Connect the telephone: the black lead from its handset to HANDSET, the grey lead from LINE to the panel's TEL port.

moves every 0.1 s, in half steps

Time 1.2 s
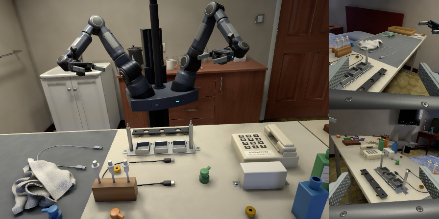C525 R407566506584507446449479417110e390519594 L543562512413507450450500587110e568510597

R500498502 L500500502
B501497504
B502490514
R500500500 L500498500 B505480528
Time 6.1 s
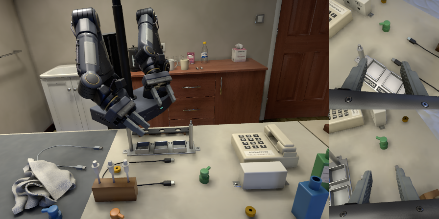C525 R478596400573565479475497403038e421510473 L495589439538569438416498446052e471514546

R508576467507510517500 L463584451516472512500e496568405
R511576470508510515500 L462584452515474511500e502578408
R513574471508510515500 L466584454515474511500e508586410
R517568478506506511500 L476584457513478509500e504592418
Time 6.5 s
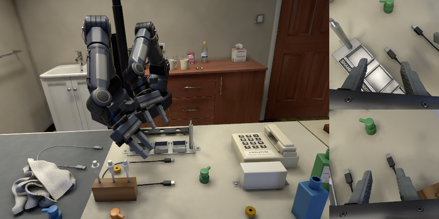C525 R480613393563574479468500405038e434517464 L487608429543578455429499430052e471530527

R518558483502504507500 L488580462509482508500e508588432
R516542491500502503500 L499564475504490504500e513568453
R514524496 L508542485e514540472
R507510501 L505520494
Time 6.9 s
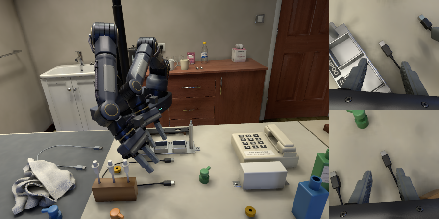C525 R483623390561577479467500406038e440523458 L486622422544582463435500424052e473544516

hold
R499498501
hold
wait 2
R499496504 L500496506
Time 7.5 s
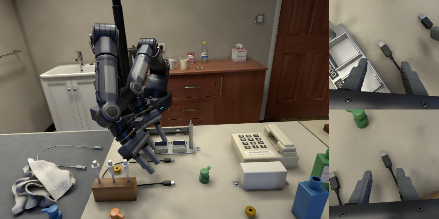C525 R484624390561576479467500406038e441523458 L487623422544582463435500424052e473545516

R500494506 L500494506
hold
hold
hold
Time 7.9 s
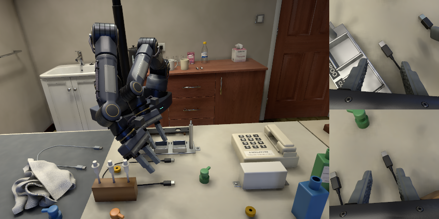C525 R484623390561576479467500406038e441523458 L487622422544582463435500424052e473544516

R510512495500502500500 L505512494
R521526489500504500500 L513528485
R527536484500506500500 L520540478
R529536486500506500500 L520540478
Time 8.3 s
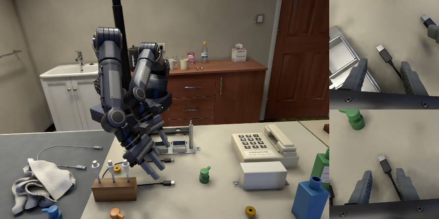C525 R488629387560577477464500407038e444527456 L490629418544582463435500424052e474550513

R525532490 L516534482
R521526492 L515528486
R517522493 L512524489
R514518496e519520490 L510520492
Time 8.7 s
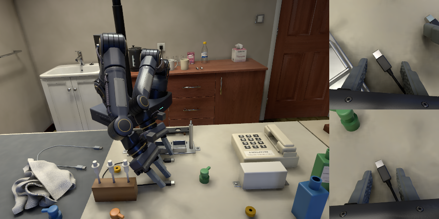C525 R492635385560577476463500407038e448532452 L493635415544582463435500424052e476557510

R508510500 L505512497
R504502501
L500500503
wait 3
R501500501 L503502503
R501502501 L503504503
hold
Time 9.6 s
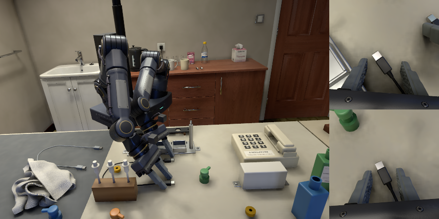C525 R493636385560577476463500407037e449533452 L493636415544582462435500424052e477559509

hold
R501502501500502500463 L503504503500500500460
L503504503500500500460
R501502501500500500500 L503504503500500500460
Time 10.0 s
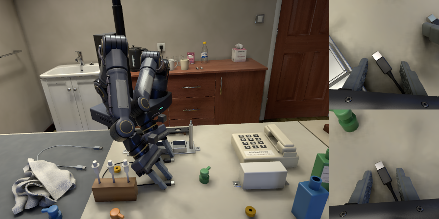C525 R493636385560576475462500408036e449533452 L493636415544582462435500424043e477559509

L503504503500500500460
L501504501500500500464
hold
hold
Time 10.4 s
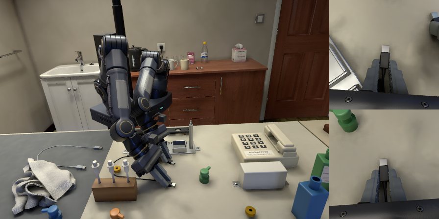C525 R493636384560576475462500407014e449533452 L493636414544582462435500424014e477559509

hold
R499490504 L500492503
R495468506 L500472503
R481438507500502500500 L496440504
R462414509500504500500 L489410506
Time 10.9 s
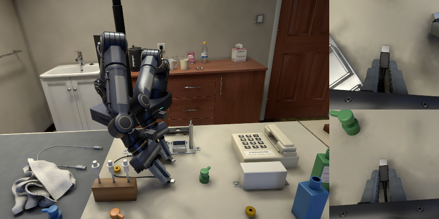C525 R492630385560577476462500408014e448529455 L493631414544582463435500424014e477556510

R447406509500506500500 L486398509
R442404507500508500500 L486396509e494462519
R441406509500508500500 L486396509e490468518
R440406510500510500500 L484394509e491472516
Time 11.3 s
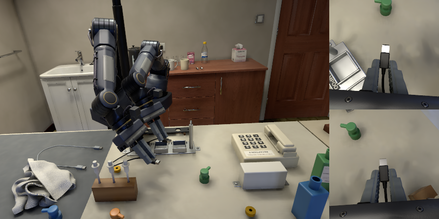C525 R480611386558576472457500410014e438518465 L490610416544582463435500424014e476547514

R440404510500510500500 L484394509e494478513
R440404510500508500500 L488394511
R452404511500508500500 L498398514
R470396513500510500500e455472553 L511396518
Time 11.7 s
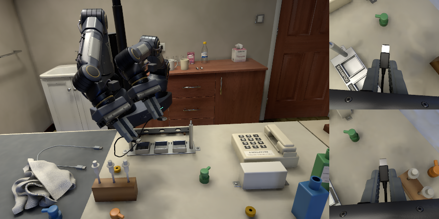C525 R468591388556576468451500413014e426509476 L488587418544582463435500424014e475542517

R498396520499510501500e465476551 L528404525
R527400527499508501500 L546412533
R550410537500506500500 L556422542
R564426549 L564436552
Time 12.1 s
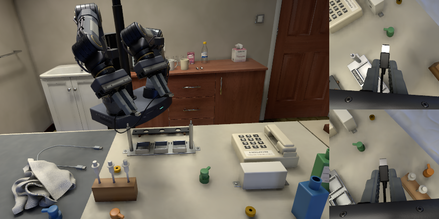C525 R472570393554577465445500416014e419505487 L496569424544582463435500424014e480533523

R568436559500502500500 L567446557
R570444566 L565452559
R561454558 L555462552
R546466544 L540470539
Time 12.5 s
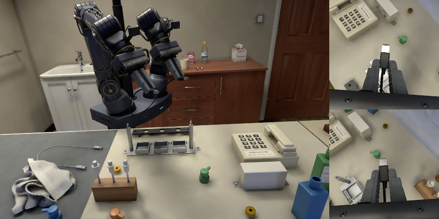C525 R485559404553577464444500417014e416504493 L510559435544582462435500424014e489522534

R528480528 L524482524
R511492515 L509492511
hold
hold
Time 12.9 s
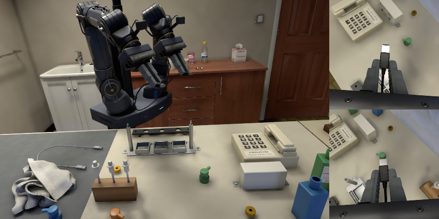C525 R489557407553577464444500417014e417503495 L513557437544582463435500424014e491520537

hold
hold
hold
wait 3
B501502499
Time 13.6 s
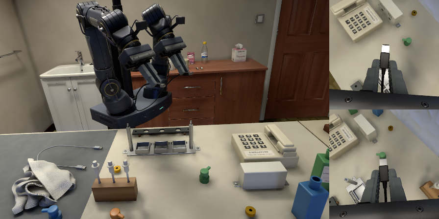C525 R489557407553577464445500417014e417503495 L513557437544582463435500424014e491520537

B504506497
B508513493
R503498505 B512520488
B516527484
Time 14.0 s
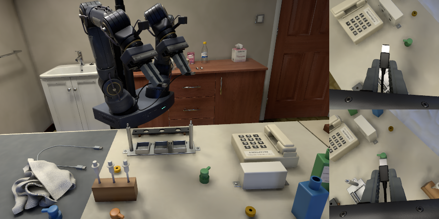C525 R491557408553577463443500418014e422503498 L515557438543582462434500425014e496520538

B520533481
B524538477
B528544474
B531548471
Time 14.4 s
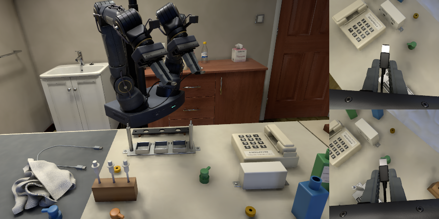C525 R499557411550577460438500422014e435503505 L525557439541582459429500430014e512520540

B534553468
B535555467
B537560465
B538560465
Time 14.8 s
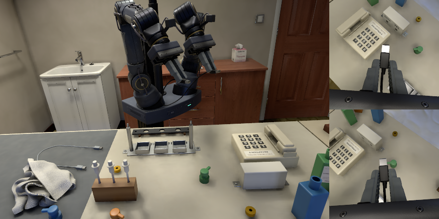C525 R511557415546577455431500428014e456503514 L540557440536582455422500437014e536520542

L500498504 B539562463
B541563462
B540563462
B538560465
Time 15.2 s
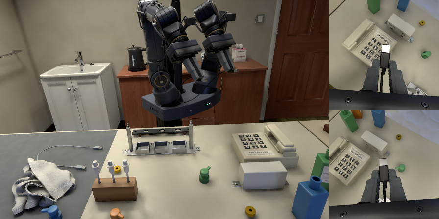C525 R525557417541577451423500436014e481503522 L556557439531582452416500446014e563520541

B538559465
B536556467
B533552469
B531550470
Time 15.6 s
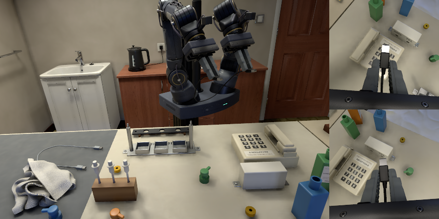C525 R537557418536577447417500444014e504503527 L570557437526582449411500454014e588520537

B528544473
B525539477
B520533481
B517528484
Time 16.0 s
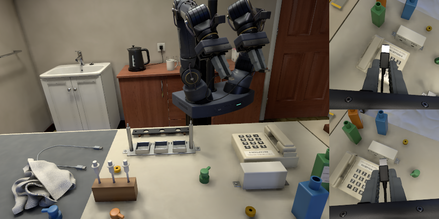C525 R546557418532577444413500450014e520503529 L580557434523582447408500461014e605520533

B512520488
B508514492
B504507496
hold
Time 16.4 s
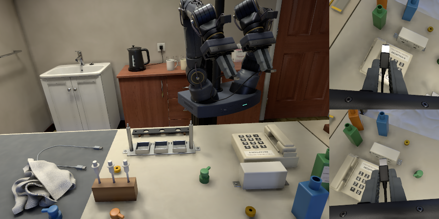C525 R549557418531577444412500452014e526503529 L584557434521582446407500463014e611520532

hold
hold
hold
hold
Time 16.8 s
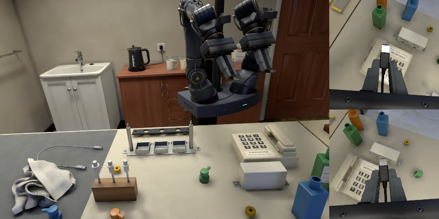C525 R549557418531577444412500452014e526503529 L584557433521582447407500463014e611520532

hold
hold
R526498502500494500500 L513498524500504500500
R555498504500486500500 L527498548500506500500
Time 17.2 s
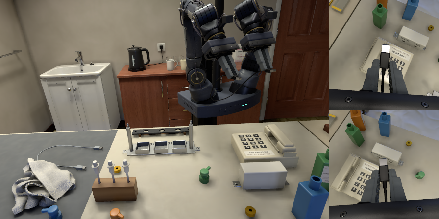C525 R552557418532577445414500450014e527503529 L585557436521582446406500465014e613519533

R588498504500476500500 L543496575500510500500
R605496502498470500500 L550502589500512500500
R615500502500468500500 L551518591500516500500
R613506504500466500500 L545542584502516500500
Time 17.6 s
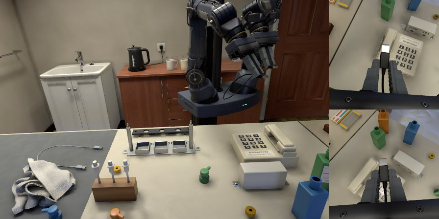C525 R574557418543577453426500433014e535504524 L595559453515581444403500474014e627508550

R604526504500464500500 L532572562502518500500
R588548502499462498500 L518596535502516500500
R561574503499462498500 L506610516502516500500
R538594505500464500500 L500612508502514500500e494504484
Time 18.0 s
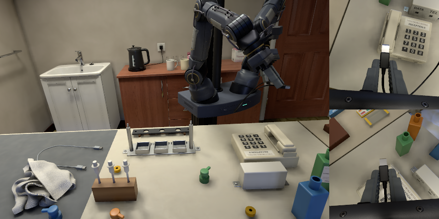C525 R590569418554577466447500415014e542507514 L599580459508582443401500485014e635506555

R521604507500468500500 L499610506500514500500
R515610506500470500500 L499610506500514500500
R514602501498478500500 L501604504500512500500
R518594501500486500500 L501600504500512500500
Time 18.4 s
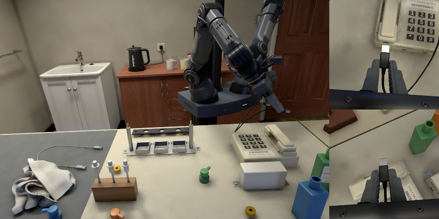C525 R594591418560577476464500407014e545512503 L599602460503582443400500494014e631508549

R517570498500492500500 L499578506500510500500
R513548499e521520474 L500554506500508500500
R508524500 L501526504
hold
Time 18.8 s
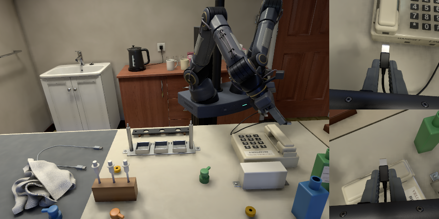C525 R597601417560577478466500406014e548516497 L599612460500582443400500499014e627511544

hold
L500498502
hold
hold
R500496502 L500500502
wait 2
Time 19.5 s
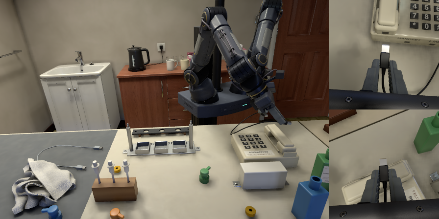C525 R597600417560577478466500406014e548516497 L598613460500582443400500499014e626511544

R500498502
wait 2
R507514504 L500506498
R515530506 L499516496500498500500
R521544507 L500524494500496500500
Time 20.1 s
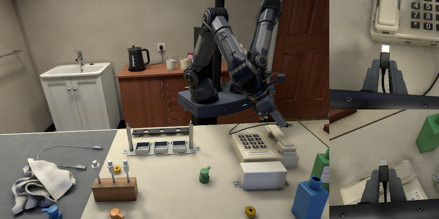C525 R599605418560577478466500406014e549517496 L598615459501582443400500498014e625512543

R518548509 L500526494498494500500
R515544506 L500526494
R510540502 L498522491500496500500
R506532501 L501514490
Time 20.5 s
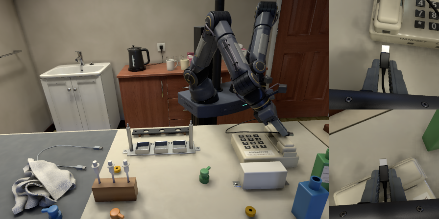C525 R601613418561577478466500406014e551520492 L598620457503582443400500495014e619514539

R504530501 L502508490
R503528503 L502504492
hold
hold
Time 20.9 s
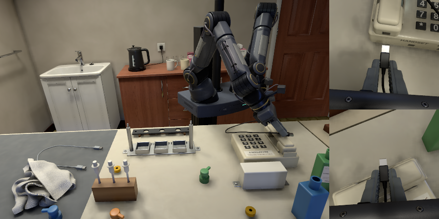C525 R601613418562575477466500406014e551520491 L598621456503582443400500495014e619515537

hold
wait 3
L502498499
hold
hold
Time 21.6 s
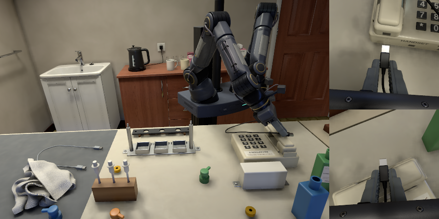C525 R601613418562575477466500406014e551521491 L598621456503582443400500495014e619515537

hold
L503500488500504500500
L505500479500510500500
L506500475
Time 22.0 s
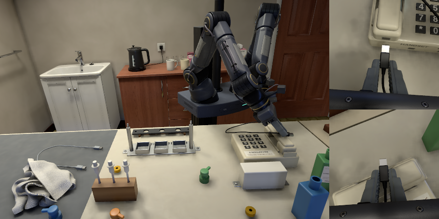C525 R601613418562575477466500406014e551521491 L599621453501582443400500499014e621516535

L506500477500504502500
L501498480
L501498480498502500500
L502498478
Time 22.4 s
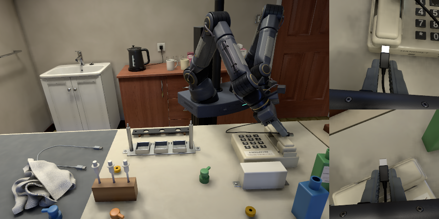C525 R601613418562575477466499406014e551521491 L599621450500582443400500500014e624518532

L502496474
R503528503 L502498469
L502498468496500501500
L502498468
